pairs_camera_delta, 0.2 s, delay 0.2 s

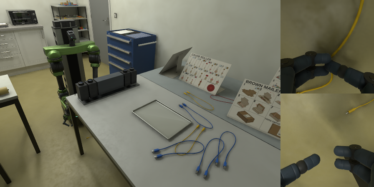R -763 358 1793, 12 92 37, 99 -15 4, 21, tips 0 -20 129, 12 19 130, -12 18 130. L -529 448 2041, -9 85 52, 98 16 -8, 0, tips 0 5 130, 12 -3 131, -12 -3 131. Base. Camera 1479, 3 -86 -51

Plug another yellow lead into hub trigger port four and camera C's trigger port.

R: grip=+1 thumb thumb_x=+0 thumb_y=+0 thumb_z=+0 index index_x=+0 index_y=+0 index_z=+0 middle middle_x=+0 middle_y=+0 middle_z=+0 | L: position x=+16 y=-86 z=-49 rotation rx=+0.1 ry=+0.0 rz=+0.1 grip=+1 thumb thumb_x=+0 thumb_y=-10 thumb_z=-7 index index_x=+0 index_y=+8 index_z=-5 middle middle_x=+0 middle_y=+9 middle_z=-5 | base forward=+0 left=+0 turn_left=+0.0
